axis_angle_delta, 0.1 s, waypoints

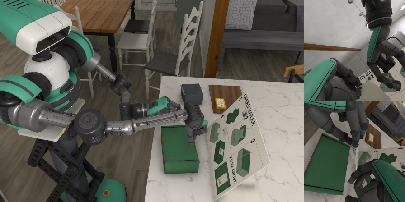R 619 -52 218, 6 -13 -99, 8 99 -12, 24, tips 15 27 125, 24 67 125, 6 67 125, -10 41 66, -22 39 60. L 555 29 260, 80 22 -55, -53 -17 -83, 0, tips 15 -40 124, 24 -51 125, 6 -52 125, -10 -42 56, -22 -42 51. Base. Camera 629 -768 961, -18 77 -62, 97 23 0

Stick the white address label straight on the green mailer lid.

right position: 0.0 0.0 -4.2; rotation: -0.17 -0.54 -0.82 0.3; gripper: 2.5; thumb: 0.0 -0.1 0.0; middle: 0.0 0.0 -0.1; ring: 0.0 0.0 0.0; little: 0.0 0.1 0.0
left position: 0.0 0.0 -4.4; rotation: -0.45 0.89 -0.01 0.1; thumb: 0.1 -0.9 -0.3; index: -0.2 0.6 -0.2; middle: 0.0 0.5 -0.3; ring: 0.0 0.0 0.0; little: 0.1 0.2 0.2
base: 0.0 0.0 0.0
